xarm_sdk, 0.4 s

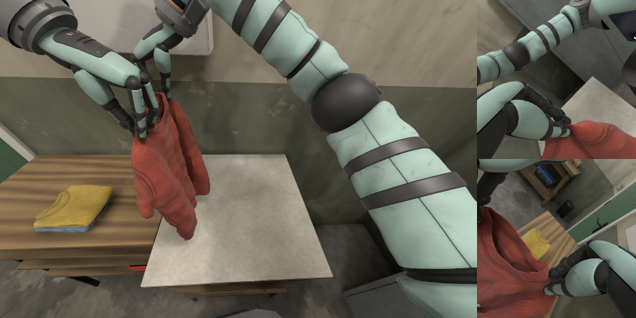R 517 59 382, -1 -4 -100, 15 99 -4, 0, tips 11 36 105, 19 44 106, 4 44 106. L 392 78 381, -1 -3 -100, 15 99 -4, 0, tips 13 -35 106, 19 -44 106, 2 -40 105. Base. Head -12 33. Camera 173 -17 510, 71 -17 -68, -20 -98 4
right.set_servo_cartesian([516.6, 58.8, 381.7, -178.0, -0.1, 171.1])
right.set_gripper_position(0)
right.move_thumb(11.3, 36.1, 105.4)
right.move_index(18.8, 43.6, 105.8)
right.move_middle(3.8, 44.0, 105.9)
left.set_servo_cartesian([391.6, 77.6, 381.1, -178.0, -0.3, 171.1])
left.set_gripper_position(0)
left.move_thumb(12.6, -34.6, 105.6)
left.move_index(19.3, -43.5, 106.0)
left.move_middle(1.7, -40.3, 105.2)
base.move(0.0, 0.0, 0.0)
head.move(-11.9, 32.9)

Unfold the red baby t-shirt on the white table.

right.set_servo_cartesian([525.0, 71.1, 375.2, -178.2, 0.1, 171.1])
right.move_thumb(15.4, 63.2, 92.9)
right.move_index(15.9, 27.4, 98.0)
right.move_middle(4.0, 35.2, 101.3)
left.set_servo_cartesian([400.3, 89.9, 374.6, -178.2, -0.3, 171.1])
left.set_gripper_position(4)
left.move_thumb(15.4, -61.6, 93.7)
left.move_index(15.4, -25.9, 97.8)
left.move_middle(3.7, -33.6, 101.7)
base.move(0.0, -0.3, 0.0)
